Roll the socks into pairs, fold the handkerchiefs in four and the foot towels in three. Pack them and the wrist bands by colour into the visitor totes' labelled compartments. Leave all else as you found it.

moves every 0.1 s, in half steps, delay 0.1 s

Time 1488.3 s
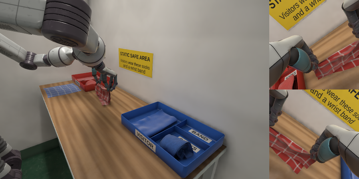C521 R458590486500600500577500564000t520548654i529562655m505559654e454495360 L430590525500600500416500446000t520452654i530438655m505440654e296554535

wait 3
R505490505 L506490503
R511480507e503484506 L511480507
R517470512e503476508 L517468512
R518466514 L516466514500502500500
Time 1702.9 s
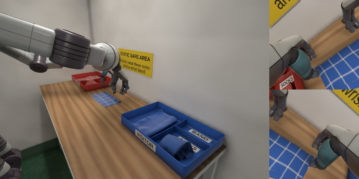C521 R471598496480597483574526563042t521527653i530589655m505590654e445515376 L442598537477596486418473449042t521473653i530411655m505411655e320556524

R496478498507500491500e507488477 L497478496505500489500
R496482498507500493500e506488481 L494482497505500491500
R498486498505500495500 L494486499505500493500
R498490498505500495500 L498488500503500494500
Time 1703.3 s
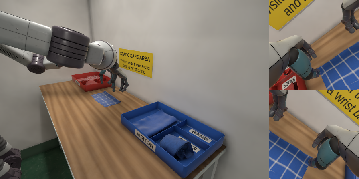C521 R471594496486598488575519564042t521527653i530589655m505590654e447513372 L441593536484598490417481448042t521473653i530411655m505411655e315558525

R498496500
L500500498
hold
hold
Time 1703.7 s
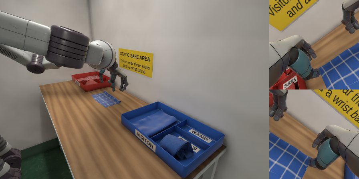C521 R471594496487599489575517564042t521527653i530589655m505590654e447513371 L441593536485598490417482448042t521473653i530411655m505411655e315558525

R496500498500494500500t500499500i500501500m500501500 L500500500500506500500t500501500i500499500m500499500
R493498495500486500500 L500500500502514498500
R491496493502480498500 L500498500502520496500
R489496491504476498500 L500500500500524496500
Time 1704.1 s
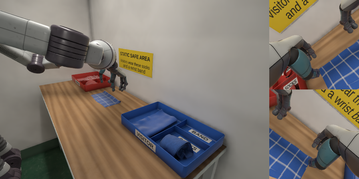C521 R470593495489599489570516570044t521526653i530590655m505590654e447513369 L441593536485599493412484455044t521474653i530410655m505410655e313557526

R485498488504474498500 L500500500500526496500
R485498490504472498500 L500500500500526496500
R487498490504472498500 L502498500498528496500
R485498490504472498500 L500498500498528496500
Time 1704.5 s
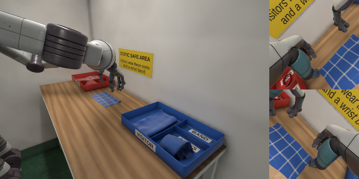C521 R467593493493599489554513583044t521526653i530590655m505590654e447512364 L442593536487599496405486473044t521474653i530410655m505410655e311556528

R487498488504472498500 L500498500501528494500
R487498488504472500500e502488480 L500498500501528494500
R485496490504472500500 L500498500498528496500
R485496490504472498500 L502498500498528496500
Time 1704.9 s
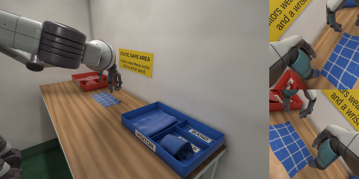C521 R464592491496600491536510593044t521526653i530590655m505590654e448510359 L442592536490600499401490493044t521474653i530410655m505410655e310555531

R485500488504472498500 L500502500500528496500
R487500488504472498500 L500502498500528496500
R485498494504472498500 L500498496498528496500
R482502496502472500500 L501502494498528498500
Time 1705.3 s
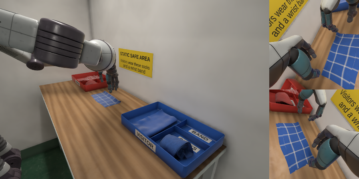C521 R461592489500600494517506598044t521526653i530590655m505590654e448510356 L442592536493600501401493514044t521474653i530410655m505410655e309553532

R478506497502472500500 L503506490498528498500
R478504501504472500500 L506506487496528498500
R478506501504474500500 L506506485496528498500
R478506501504472500500e502500504 L504506484496528500500
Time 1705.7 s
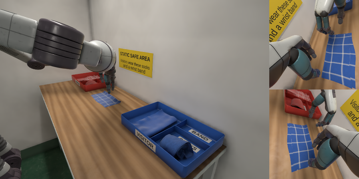C521 R456593489501600496496504600044t521526653i530590655m505590654e447511356 L443593533495600501406495534044t521474653i530410655m505410655e312552532

R476506501502472500500 L504506484496528500500
R476506501502472500500 L506506485496528500500
R477506503502472500500 L506506485498528498500
R478506501504472500500 L506504485498528498500
